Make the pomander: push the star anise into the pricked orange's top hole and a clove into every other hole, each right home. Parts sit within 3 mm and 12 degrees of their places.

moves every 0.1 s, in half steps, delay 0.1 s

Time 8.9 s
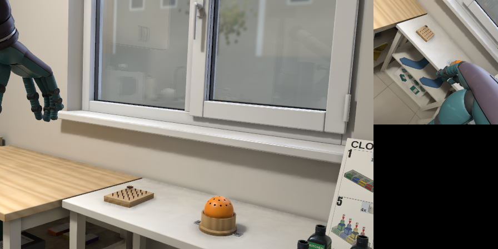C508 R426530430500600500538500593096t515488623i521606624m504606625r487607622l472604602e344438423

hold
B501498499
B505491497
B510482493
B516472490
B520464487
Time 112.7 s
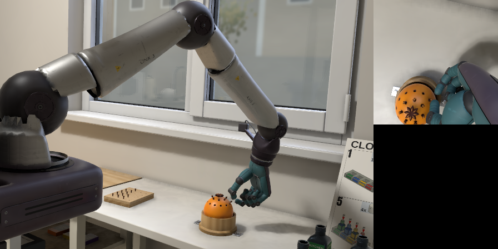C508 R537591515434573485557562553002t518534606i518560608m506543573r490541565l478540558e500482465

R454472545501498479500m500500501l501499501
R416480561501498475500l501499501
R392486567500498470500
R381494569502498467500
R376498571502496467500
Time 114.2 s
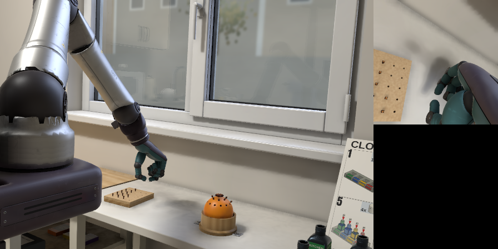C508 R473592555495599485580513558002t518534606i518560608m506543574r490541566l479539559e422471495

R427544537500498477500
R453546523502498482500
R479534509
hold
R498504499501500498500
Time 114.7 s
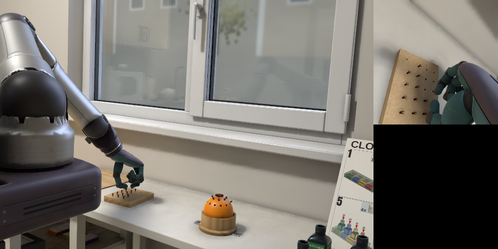C508 R461601561510599486581500559002t518534606i518560608m506543574r490541566l479539559e397489497

hold
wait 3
R501498496
R504498495
hold
hold
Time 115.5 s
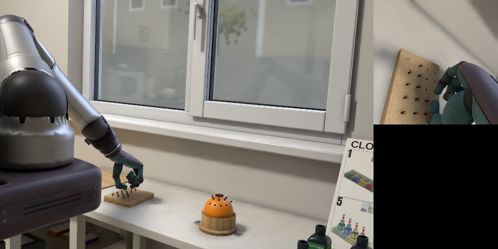C508 R461601562510598486581500559002t518534606i518560608m506543574r490541566l479539559e396490497

hold
R501508498
R501518496
R501524496
R499520497
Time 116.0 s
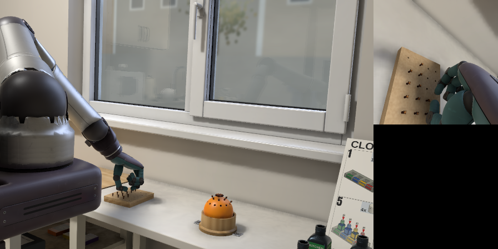C508 R461603561510598486581500559002t518534606i518560608m506543574r490541566l479539559e396491498

R499512497
R499508497
hold
R501500498
hold
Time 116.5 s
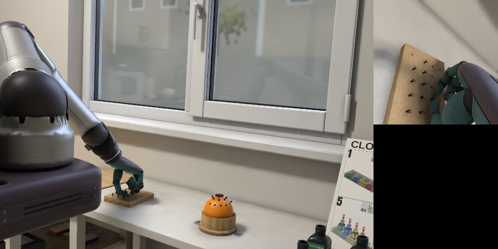C508 R461606561510598486581500559002t518534606i518560608m506543574r490541566l479539559e395494499

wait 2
Rt500504500i500495500
hold
Rt500504500i501495500
Ri501495499
hold
Rt500502500i500497500
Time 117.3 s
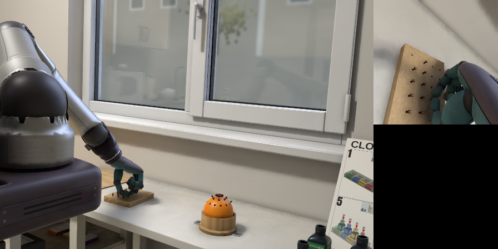C508 R461606561510598486581500559000t518538606i519554608m506543574r490541566l479539559e395494499

Rt500500499i500498499r500500499
Rt500502498i500496498m500500497r500500497l500500498
hold
Rt501504498i501496498m500500497r500500497l501500497
Rm500500497r500500497
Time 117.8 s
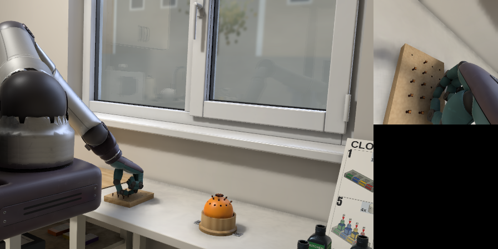C508 R461606561510598486581500559000t518537606i519552608m506543572r490540564l479539558e395494499

Rm500500497l501501498
Rm500500497r500500497l500500498
hold
Rt500504498m500500497r500500497l500500498
R501494498
R501486498
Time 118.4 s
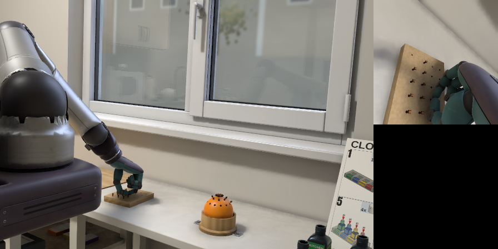C508 R461606561510598486581500559000t518537606i519552608m507543567r491540560l479540554e395494499

R503474497499500502500m500501498r499501499l500501499
R508464495498498506500
R526452488496498511500
R548446479491496518500r500501499
R581448466488496526500
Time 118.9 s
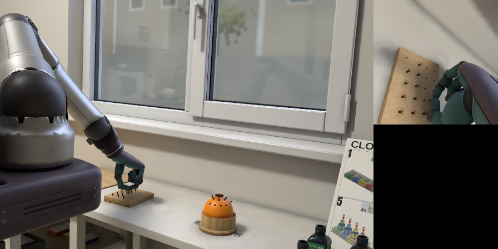C508 R462600561508599485580503560000t518537606i519552608m507544564r490541558l478541553e399488498

R609454453486494531500
R626460446486494533500
R631466444488492534500
R631472444488492534500
R632478442487492536500
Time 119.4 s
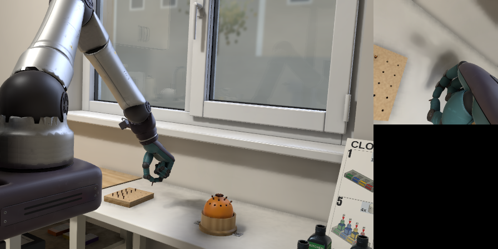C508 R483591552488596475575525562000t518537606i519552608m507544564r490542557l478541552e435470495

R634480443485494535500
R635482441485494535500
R634486438486494533500
R632490436488492534500
R631492435488492534500
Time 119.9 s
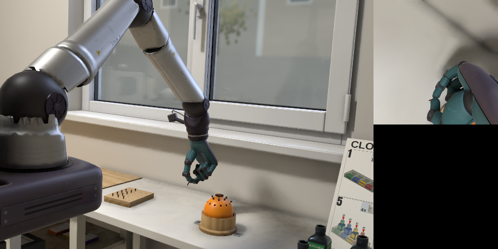C508 R514587538465586463561551561000t518537606i519552608m507544564r490542557l478541552e475474485

R627496434486494533500
R614502433486494531500
R593512434488494527500
R553520443492496523500
R518524458494498517500
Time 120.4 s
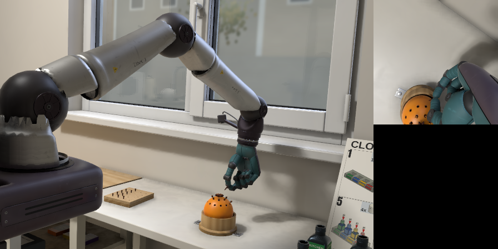C508 R536586526450573454545568558000t518537606i519552608m507544564r490542557l478541552e492488480

R496518475
hold
hold
R499500497
hold
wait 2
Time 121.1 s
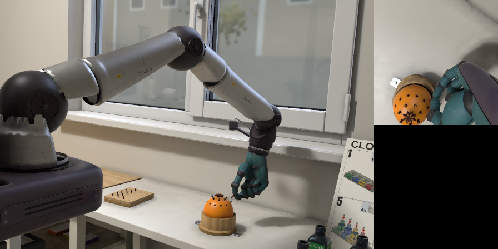C508 R538590520445568451539573556000t518537606i519552608m507544564r490542557l478541552e497493479

R498498499
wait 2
R496500500
R491502501
R489504500
R490504498
R491504495
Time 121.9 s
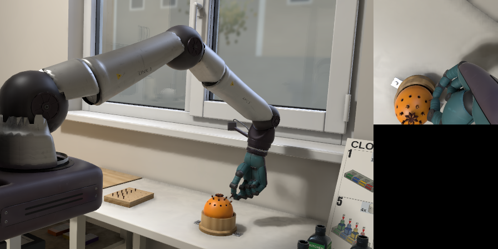C508 R537590520445568451539573556000t518537606i519552608m507544564r490542557l478541552e496493479

R492506493
R492506493498498499500
R491506495498496499500
R491504495499496497500
R491504495499496497500
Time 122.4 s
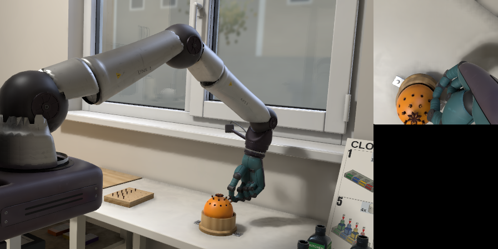C508 R536592519446567450539573556000t518537606i519552608m507544564r490542557l478541552e496492479

R493502495500496496500
R493504495
R493504495
R493504495
R493504495
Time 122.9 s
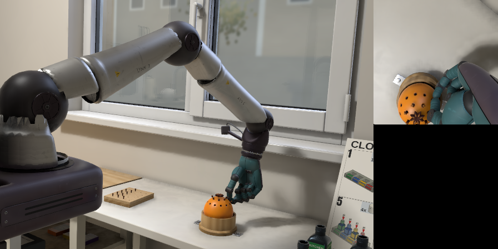C508 R534593519448568449539572557000t518537606i519552608m507544564r490542557l478541552e495491480

hold
R498498499
hold
hold
hold
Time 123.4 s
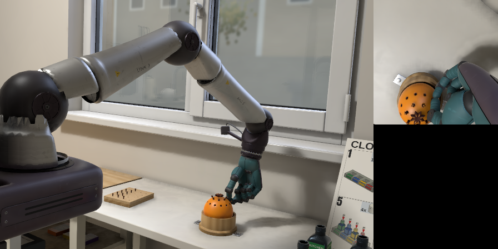C508 R534593519448568449539572557000t517537606i519552608m507544564r490542557l478541552e495491480

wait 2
Rt501504498r500501500
Rt501502499i500498499
R501498498t500499500i500501500r500499500
Rt500497500i500503500r500499500
Rt500495500i500505500
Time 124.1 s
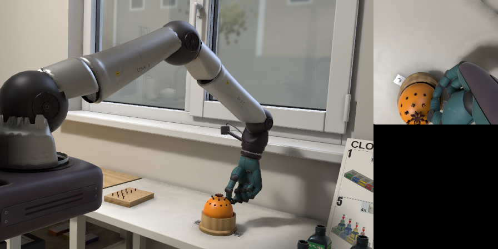C508 R534593519448568449539573557000t518537606i519552608m507544564r490542558l478541552e494491480

Rt500497500i499507500m500499503r500500502l500500502
Rt500499500i499505500m500499506r500500504l501498503
Rm500500506r500499503l501497503
Rm500500506r500500502l501498503
R502496501m500500504r500500502l500499502
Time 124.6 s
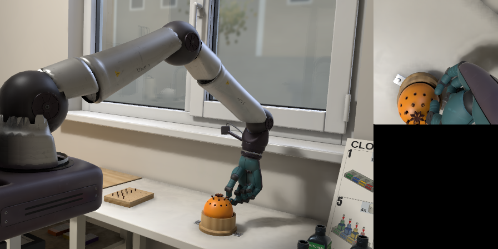C508 R534593519448568449539573557003t518534606i518560608m507543569r490541561l479539555e495491480

R506492502r500500502l500500502
R509484510501502498500m500500502r500500502
R510476519502502494500r500500502l500500501
R490470533505502487500r500500502l500500501
R460470545509504482500r500500502
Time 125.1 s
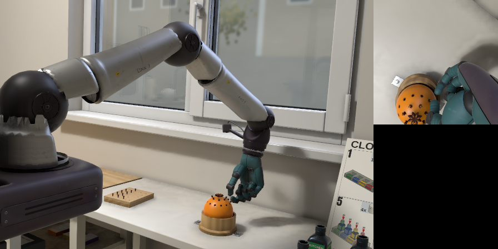C508 R536591520448569449540572557003t518534606i518560608m507543574r490541564l479538558e494491480

R422476554511506476500l500501501
R396484557515506471500
R379492556516506469500
R374496552516508468500
R373500549516508469500
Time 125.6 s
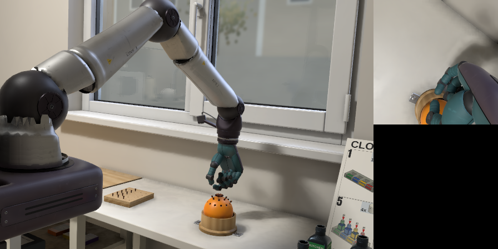C508 R521587532460581457554559560003t518534606i518560608m507543574r490541565l478539559e480476483

R371502548516508469500
R372506547516506469500
R372506547516508468500
R373508545514506467500
R370510546514508467500
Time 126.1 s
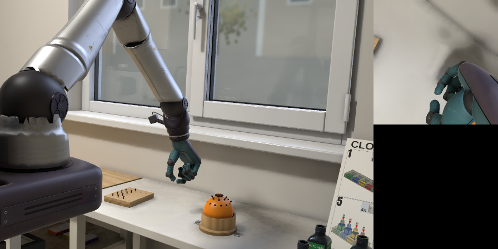C508 R492589544480593470570535562003t518534606i518560608m507543574r490541566l478539559e446466491

R373516545514506469500
R373522545516508469500
R383530540516506469500
R395538536515506471500
R423542525511504476500
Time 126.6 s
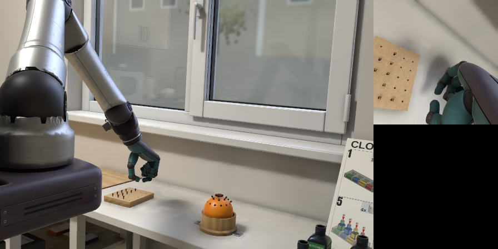C508 R468593553498598480578514561003t518534606i518560608m507543574r490541566l478539559e414473495

R452544514509504482500
R479534505
R494520500504502495500
R498506499
hold
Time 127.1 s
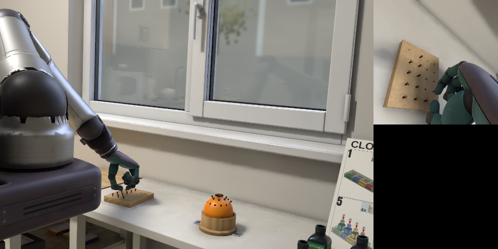C508 R458601557510598486581500559003t518534606i518560608m507543574r490541566l478539559e394488495

hold
R501508496
R501518496
R501524496
R499520497
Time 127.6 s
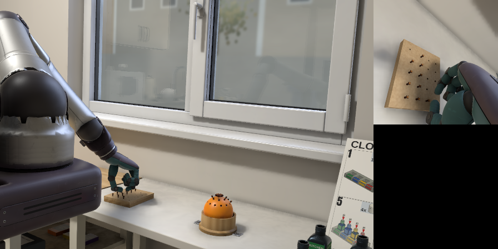C508 R458602557510598486581500559003t518534606i518560608m507543574r490541566l478539559e393489495

R499512497
R499508497
hold
hold
hold
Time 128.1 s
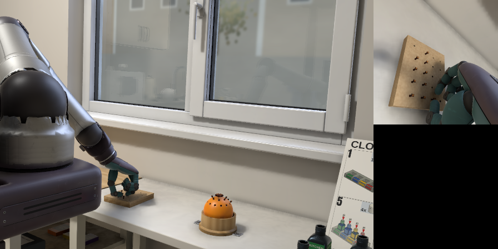C508 R458606557510598486581500559003t518534606i518560608m507543574r490541566l478539559e393492496

hold
hold
R503498497
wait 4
Rt500504500i500495500
hold
Rt500504500i501495500
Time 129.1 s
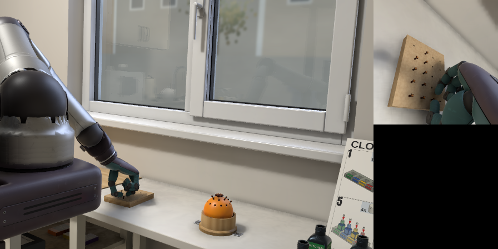C508 R458606557510598486581500559000t518536606i518558608m507543574r490541566l478539559e393492496

Ri501495499
Ri501495499
Rt500497500i500499500
R501498498t500500499i500498499m500500499
Rt500502498i500498498m500500497r500500497l501500497
